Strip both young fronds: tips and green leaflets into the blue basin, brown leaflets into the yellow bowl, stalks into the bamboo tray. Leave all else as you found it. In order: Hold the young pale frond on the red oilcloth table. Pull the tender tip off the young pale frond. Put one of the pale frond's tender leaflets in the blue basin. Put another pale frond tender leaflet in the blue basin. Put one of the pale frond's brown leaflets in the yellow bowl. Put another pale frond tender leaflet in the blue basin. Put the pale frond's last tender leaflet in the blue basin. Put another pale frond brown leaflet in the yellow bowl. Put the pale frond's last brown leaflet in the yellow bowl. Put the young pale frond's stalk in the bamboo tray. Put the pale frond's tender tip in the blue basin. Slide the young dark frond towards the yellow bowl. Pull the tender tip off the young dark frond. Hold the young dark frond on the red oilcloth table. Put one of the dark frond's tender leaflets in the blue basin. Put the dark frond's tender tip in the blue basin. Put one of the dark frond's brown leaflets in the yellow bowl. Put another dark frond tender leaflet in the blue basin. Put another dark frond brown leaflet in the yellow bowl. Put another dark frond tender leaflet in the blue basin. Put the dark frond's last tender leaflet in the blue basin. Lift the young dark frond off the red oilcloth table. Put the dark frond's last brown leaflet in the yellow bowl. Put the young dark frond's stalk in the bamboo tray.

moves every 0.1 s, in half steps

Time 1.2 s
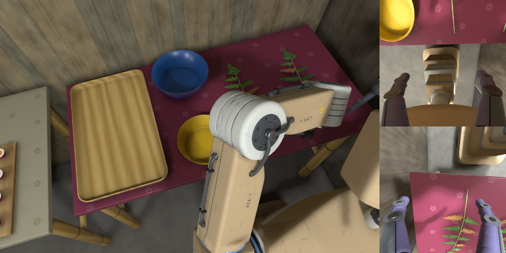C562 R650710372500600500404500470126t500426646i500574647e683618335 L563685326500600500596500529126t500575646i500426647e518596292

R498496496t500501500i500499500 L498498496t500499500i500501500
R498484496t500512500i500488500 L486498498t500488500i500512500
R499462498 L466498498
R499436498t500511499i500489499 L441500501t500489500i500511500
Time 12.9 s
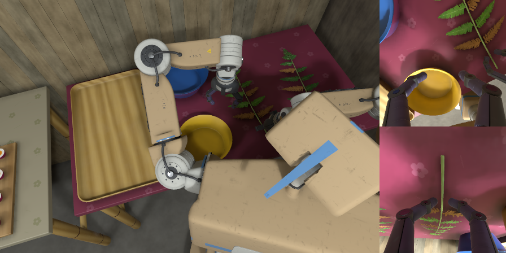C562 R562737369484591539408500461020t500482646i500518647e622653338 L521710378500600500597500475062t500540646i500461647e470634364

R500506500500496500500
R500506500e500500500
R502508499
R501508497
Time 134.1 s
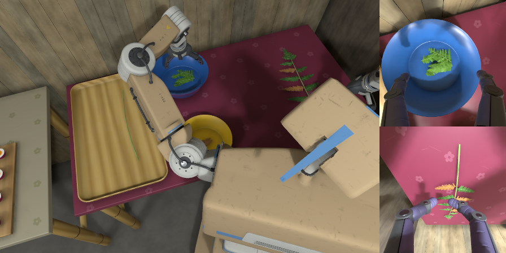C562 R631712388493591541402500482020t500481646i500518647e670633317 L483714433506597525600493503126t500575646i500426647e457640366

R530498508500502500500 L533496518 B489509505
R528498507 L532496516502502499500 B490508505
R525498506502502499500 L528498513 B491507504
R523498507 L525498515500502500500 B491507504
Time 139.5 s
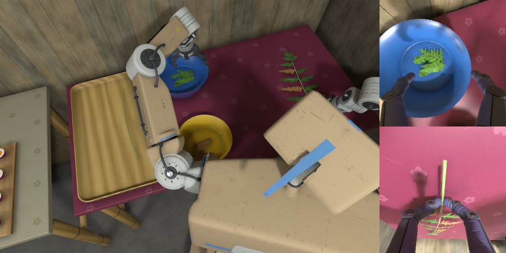C562 R615736383489591541404500473000t500490646i500507646e660647323 L492714433507597524600494496108t500562646i500438647e465640366

R442482470500496500500 L597498499503518501500t500494500i500511500
R433492465 L599500500503518501500t500495500i500511500
R431496462500496500500e457488522 L595502500500518500500t500495500i500512500
R429496462e451486523 L590508500500518500500t500494500i500511500
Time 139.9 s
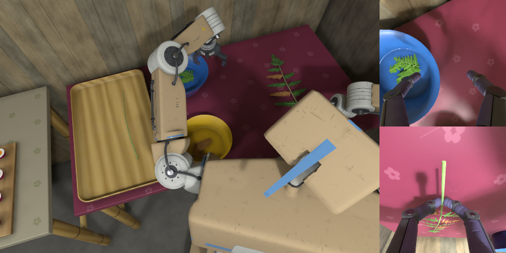C562 R601734376488591541404500471000t500490646i500507646e652644327 L514715433509597523598495483089t500555646i500450647e480641368

R428498463500496500500e447488523 L588514499503516501500t500493500i500510500
R430498464498494501500 L579518498503516501500t500492500i500505500
R429496462 L577522499502516499500t500492500i500503500
R429498462500496500500 L572522499502516499500t500492500i500502500
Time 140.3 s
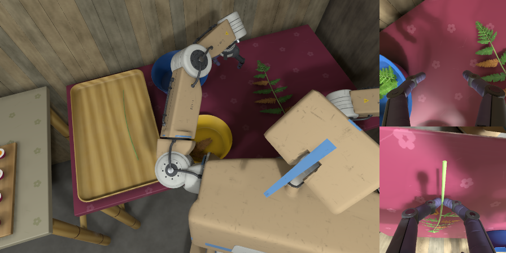C562 R585734369487591540405500468000t500490646i500507646e639641331 L532719434511597523596496471071t500546646i500459647e496646369

R432500463500496500500 L558522497503512501500t500502500i500506500
R432502463501496502500 L545520497503510501500t500501500i500501500
R444512469501496502500 L523510498t500498500i500503500
R455520475 L505500497t500492499i500507499
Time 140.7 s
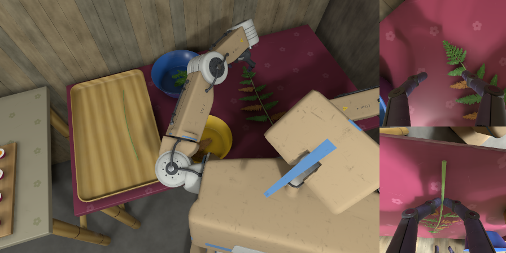C562 R572736362485591540406500465000t500490646i500507646e626641335 L542724434512597523593497464066t500545646i500462647e505651368

R465522481500498500500e458514509 Lt500500499i500499500
R474522486 Lt500499500i500497500
R487512491500498500500
hold
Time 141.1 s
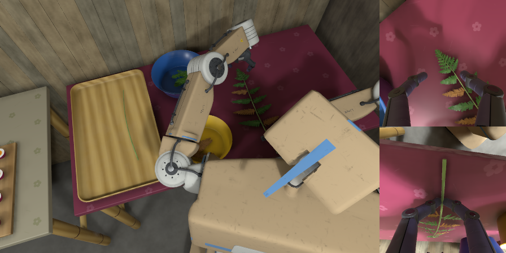C562 R566740359485591539407500464000t500490646i500507646e618644336 L542724434513597523593496464063t500541646i500461647e505651368

hold
hold
hold
L497498495
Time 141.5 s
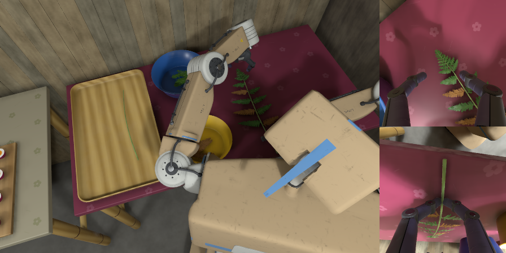C562 R566740359485591539407500464000t500490646i500507646e619644336 L542724434513596523593496464064t500541646i500461647e505651368

L495500494
hold
hold
hold
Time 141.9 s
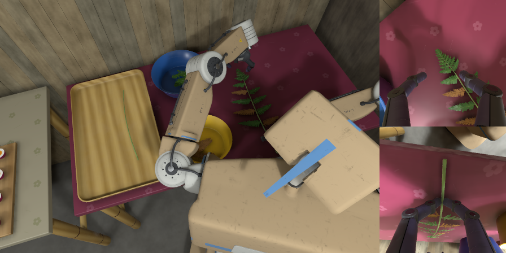C562 R566740359485591539407500464000t500490646i500507646e619644336 L542724434513596523593496464064t500541646i500461647e504651368

L505518496504502498500
L514538496509504496500
L516550497511506495500
L514554498509506496500
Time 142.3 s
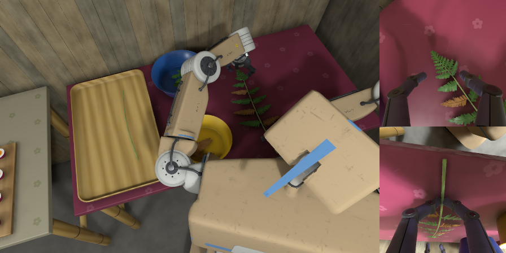C562 R566740359485591539407500464000t500490646i500507646e619644336 L544733434516595528592496460064t500541646i500461647e501653370

L510548498507504497500
L505538497
L501518497
hold
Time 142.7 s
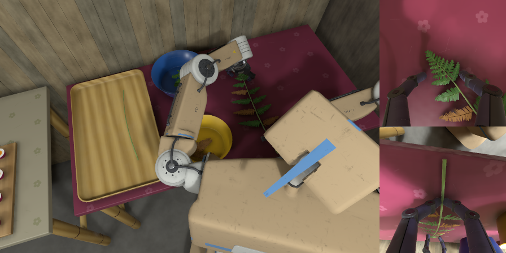C562 R566740359485591539407500464000t500490646i500507646e619644336 L545740435517594530591496459064t500541646i500461647e499658372

Rt500506497i500494497
hold
hold
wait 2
L501496497
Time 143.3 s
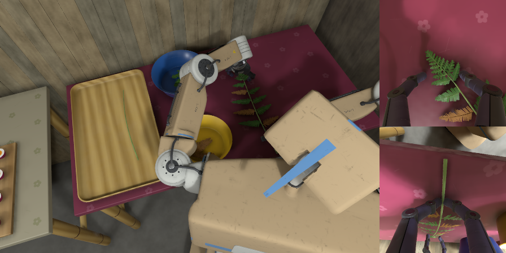C562 R566740359485591539407500464000t500491645i500508646e619644336 L545740434517594530591496459064t500541646i500460647e499658372

hold
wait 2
Lt500495500i500505500
hold
Lt500495500i500505500
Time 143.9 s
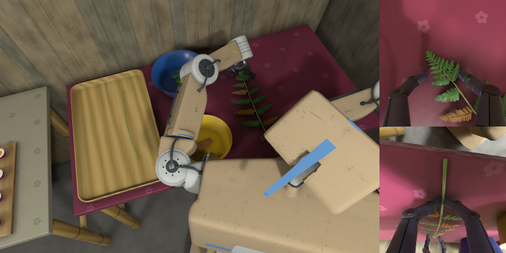C562 R566740359485591539407500464000t500491645i500508646e619644336 L546740435517594530591496459057t500537646i500463647e499658372

Lt500495500i500505500
Lt500495500i500505500
Lt500495500i500505500
Lt500498500i500505500
Lt500497499i500505499
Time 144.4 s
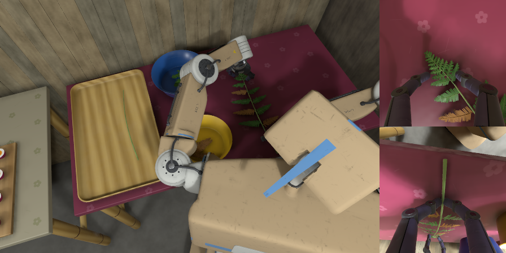C562 R566740359485591539407500464000t500491645i500508646e619644336 L546740435517594530591496459048t500533646i500468647e499658372

Li500505499
Lt500495499i500506499
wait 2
Lt500493499i500510498
L499498498t500490498i500514497
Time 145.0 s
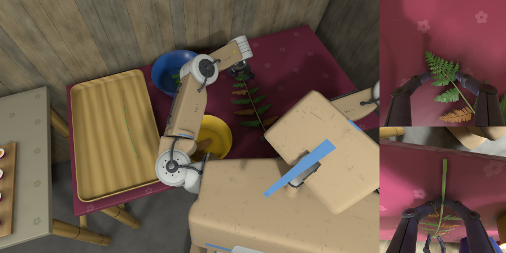C562 R566740359485591539407500464000t500491645i500508646e619644336 L546740435517594530591496459046t500532646i500469647e499658372

L498496501
L497496504i500514497
L496494506t500490498
Rt500506498i500490496 L497492508
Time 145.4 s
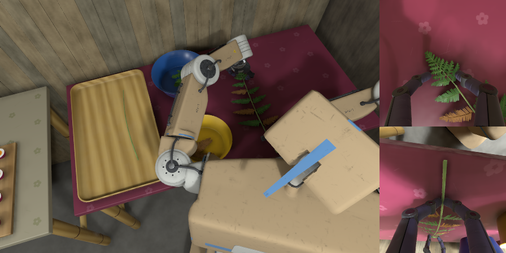C562 R566740359485591539407500464000t500491645i500508646e619644336 L545740436517594530591496459046t500532646i500470647e500658372

Rt500507497i500488495 L496490511
Rt500506498i500490496 L497490508
Rt500505498i500493497 L497492504
hold
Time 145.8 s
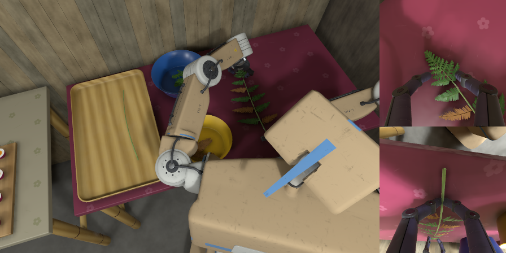C562 R566740359485591539407500464000t500491646i500507646e619644336 L545739438517594530591496459046t500532646i500470647e502659371

hold
Rt500506497i500491496 L496482497
Rt500508496i500489495 L493464499500498500500t500491498i500512497
Rt500509496i500487494 L485446496500496500500i500511497
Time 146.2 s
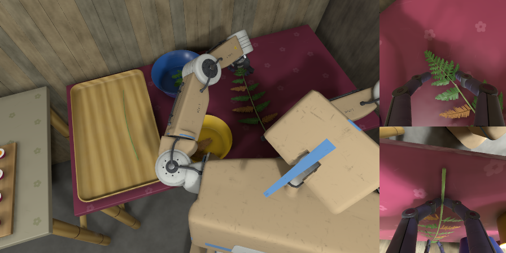C562 R566740359485591539407500464000t500491645i500507646e619644336 L544734438517594530591496460046t500532646i500470646e501657371

Rt500510495i500485493 L473434495498492501500t500492499i500510498
R500498496t500511495i500484492 L460430495496482500500i500508498
Rt500512494i500483491 L451438494493474499500
L445448495492468497500t500491498i500506499
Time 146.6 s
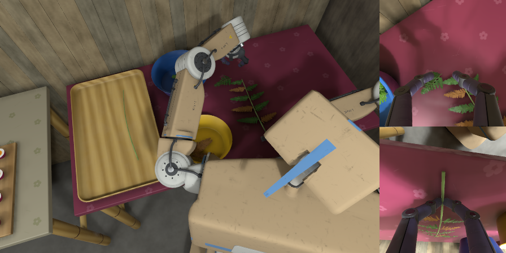C562 R566740359485591539407500464000t500491645i500507646e619644336 L535720437514595529596494474032t500526645i500476645e497648370

Rt500509495i500486493 L447462490490466498500t500495499i500506499
Rt500505498i500491497 L447470490491466500500t500496500i500505500
Rt500504498i500493497 L456478490494472501500t500498501i500501502
L476490491496486500500t500498501i500501502
